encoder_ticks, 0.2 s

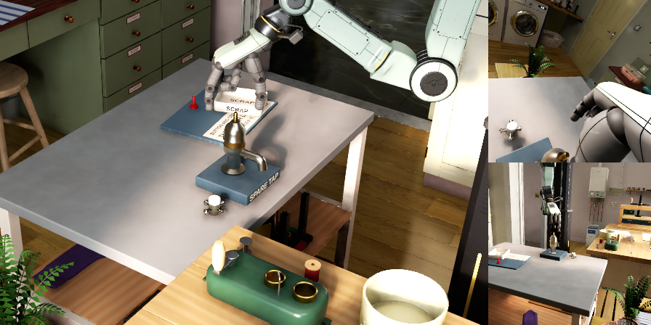R joints -34 0 122 13 -86 -9, 421 315 210, -8 7 -99, 67 74 0, 60, tips 19 2 149, 19 110 150, 8 52 89, -13 48 79. Torso joints 830. Base. Camera -597 1517 1029, 54 -66 -52, -76 -65 5
1663,2050,3432,2196,1064,1951,60,19,2,149,19,110,150,8,52,89,-13,48,79,830,0,0,2048

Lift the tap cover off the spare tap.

1697,2051,3431,2221,1052,1920,60,19,2,149,19,110,150,8,52,89,-13,48,79,830,0,0,2048
